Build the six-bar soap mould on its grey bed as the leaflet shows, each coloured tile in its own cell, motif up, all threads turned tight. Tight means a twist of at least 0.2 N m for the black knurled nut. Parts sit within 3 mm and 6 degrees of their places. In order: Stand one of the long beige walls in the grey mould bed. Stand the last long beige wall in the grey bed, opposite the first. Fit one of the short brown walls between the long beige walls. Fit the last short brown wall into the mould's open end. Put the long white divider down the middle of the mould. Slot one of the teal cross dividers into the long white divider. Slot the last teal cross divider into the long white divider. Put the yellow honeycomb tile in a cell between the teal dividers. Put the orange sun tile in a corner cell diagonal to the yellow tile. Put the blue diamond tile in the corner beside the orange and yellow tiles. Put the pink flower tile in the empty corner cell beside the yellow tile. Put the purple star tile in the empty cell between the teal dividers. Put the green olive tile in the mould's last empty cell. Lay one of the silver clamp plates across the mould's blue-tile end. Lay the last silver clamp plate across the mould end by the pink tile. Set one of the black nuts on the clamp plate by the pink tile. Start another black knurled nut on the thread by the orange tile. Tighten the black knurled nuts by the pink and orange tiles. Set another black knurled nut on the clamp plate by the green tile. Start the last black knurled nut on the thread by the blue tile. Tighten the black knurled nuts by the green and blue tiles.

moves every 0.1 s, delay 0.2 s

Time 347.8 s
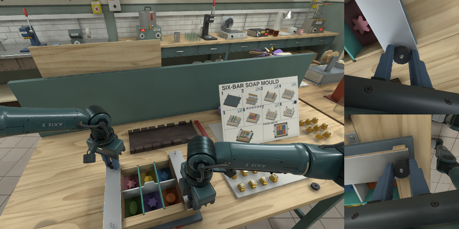C536 R513628310500600500524500403024e586567295 L444628343500600499411501545024e394542296 E500536

hold
R500500500500477500512 L500500500500477500512
R500500500500454500500 L500500500500454500500e500497500
R500500500500445500500 L500500500500445500500
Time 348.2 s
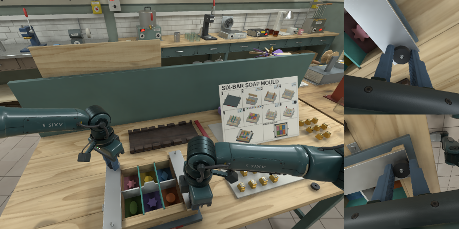C536 R513628310500600500513500401024e586568295 L444628343500600499416501555024e394542296 E500536

R500500500500444500500 L500500500500445500500
R500500500500444500500e499487505 L500500500500445500500
R500499500500443500500 L500500500500444500500e500497500
R500500500500444500500 L500500500500445500500
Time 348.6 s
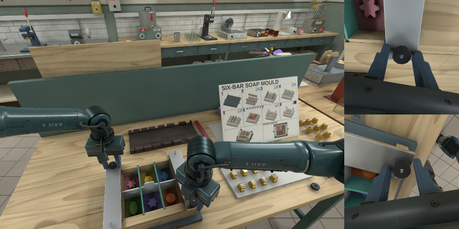C536 R513629310500600500577500436036e586564296 L444628343500600499401500484036e394542296 E500536

R500500500500444500500 L501500500500445500500
R500500500500444500500 L500500500500444500500
R500500500500444500500 L500500500500445500500e502497501
R500500500500444500500e499490503 L500500499500445500500
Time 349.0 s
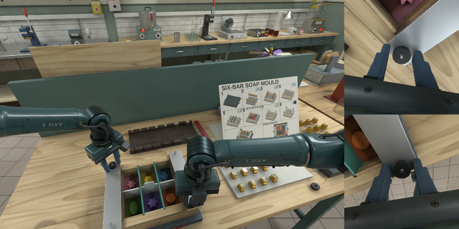C536 R513628310500600500599500514036e585559298 L444628343500600500445500417036e394541296 E500536

R500500500500444500500 L500499500500444500500
R500499500500444500500 L500499501500445500500
R500501499500444500500 L500502499499445500500
R500499500500444500500 L500500500500445500500
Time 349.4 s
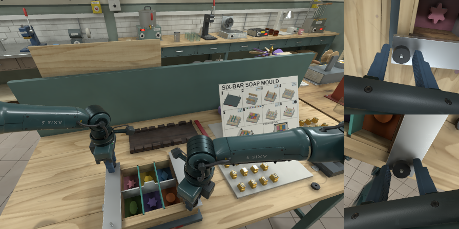C536 R513628310500600500556500583036e585555299 L444628343500600500524500403036e395539297 E500536

R500500500500444500500e498490502 L500500500500445500500
R500500500500443500500 L500500500500444500500
R500500500500444500500 L500500500500444500500
R500500500500444500500 L500500500500445500500
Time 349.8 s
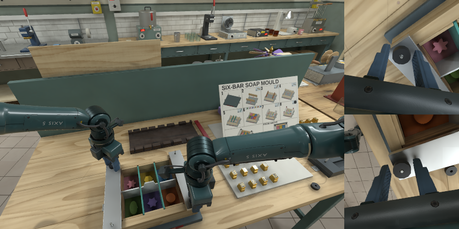C536 R513628310500600500476500597036e584552300 L444628343501600499587499451036e395539297 E500536

R500500500500444500500 L500499500500445500500
R500500500500444500500 L500499500500445500500
R500500500500444500500e497490502 L500500500500444500500e502496501
R500500501500444499500 L500500500499445500500
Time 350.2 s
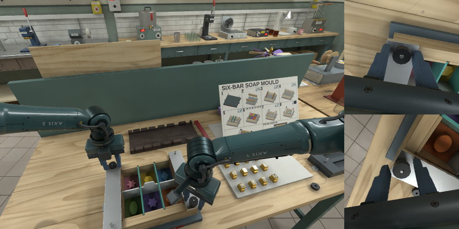C536 R513628310500600500412500548036e583549301 L444628343501600500595499530036e395539297 E500536

R500500500500451499464 L500500500499445500500
R500500500500489500500 L500500500500444500500
R500500500500531500500 L500500500500444500500
R500500500500552500500 L500500500500445500500e503496502
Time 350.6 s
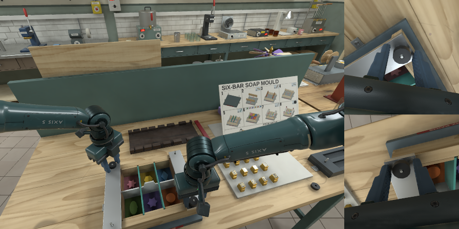C536 R513628310500600500404500471031e582545302 L444628343501600499543500590036e396538297 E500536

R500500500500556500500 L500500500499452500464
R500500500500556501500 L500500500500490500500
R500500500500556501500 L500500500500531500500
R500500500500555501500e502505498 L500500500500551500500
